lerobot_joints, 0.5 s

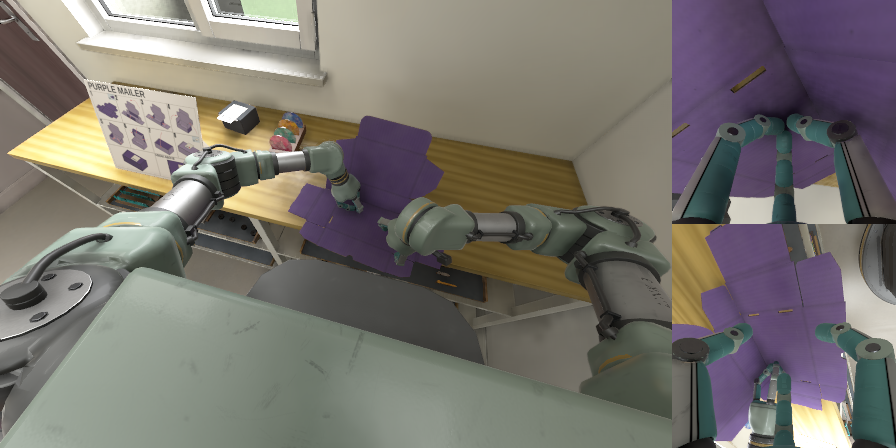R joints 68 26 -93 133 88 -126 22, 397 -76 125, 40 -1 -92, -54 81 -24, 74, tips 0 -46 147, 39 23 147, -38 22 147. L joints 62 27 -84 78 96 -69 -123, 544 69 15, 7 -37 -93, 98 -15 14, 7, tips 0 12 145, 6 -5 143, -12 -7 147. Torso joints 420. Base. Head 15 59. Camera 88 18 659, 49 13 -86, 26 -97 0
{"right_j1.pos": 67.6, "right_j2.pos": 25.8, "right_j3.pos": -92.9, "right_j4.pos": 133.0, "right_j5.pos": 88.4, "right_j6.pos": -126.1, "right_j7.pos": 22.2, "right_grip.pos": 52, "right_thumb_x.pos": 0.0, "right_thumb_y.pos": -45.6, "right_thumb_z.pos": 146.9, "right_index_x.pos": 39.0, "right_index_y.pos": 22.7, "right_index_z.pos": 146.6, "right_middle_x.pos": -38.5, "right_middle_y.pos": 22.3, "right_middle_z.pos": 146.8, "left_j1.pos": 61.5, "left_j2.pos": 26.6, "left_j3.pos": -84.1, "left_j4.pos": 78.0, "left_j5.pos": 96.5, "left_j6.pos": -68.6, "left_j7.pos": -123.1, "left_grip.pos": 5, "left_thumb_x.pos": 0.0, "left_thumb_y.pos": 12.4, "left_thumb_z.pos": 145.4, "left_index_x.pos": 5.9, "left_index_y.pos": -5.1, "left_index_z.pos": 143.1, "left_middle_x.pos": -12.5, "left_middle_y.pos": -6.7, "left_middle_z.pos": 146.7, "t1.pos": 419.8, "forward.pos": 0.0, "left.pos": 0.0, "turn_left.pos": 0.0, "pan.pos": 15.0, "tilt.pos": 59.1}

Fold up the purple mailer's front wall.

{"right_j1.pos": 66.7, "right_j2.pos": 6.2, "right_j3.pos": -107.6, "right_j4.pos": 123.8, "right_j5.pos": 90.0, "right_j6.pos": -138.3, "right_j7.pos": 67.2, "right_grip.pos": 53, "right_thumb_x.pos": 0.0, "right_thumb_y.pos": -45.7, "right_thumb_z.pos": 146.8, "right_index_x.pos": 39.4, "right_index_y.pos": 22.8, "right_index_z.pos": 146.7, "right_middle_x.pos": -38.8, "right_middle_y.pos": 22.6, "right_middle_z.pos": 146.8, "left_j1.pos": 60.6, "left_j2.pos": 25.8, "left_j3.pos": -84.4, "left_j4.pos": 76.3, "left_j5.pos": 96.5, "left_j6.pos": -68.2, "left_j7.pos": -124.2, "left_grip.pos": 17, "left_thumb_x.pos": 0.0, "left_thumb_y.pos": 17.3, "left_thumb_z.pos": 148.6, "left_index_x.pos": 25.8, "left_index_y.pos": -12.1, "left_index_z.pos": 151.6, "left_middle_x.pos": -12.8, "left_middle_y.pos": -6.8, "left_middle_z.pos": 146.8, "t1.pos": 419.8, "forward.pos": 0.1, "left.pos": -0.1, "turn_left.pos": 0.0, "pan.pos": 14.9, "tilt.pos": 59.1}
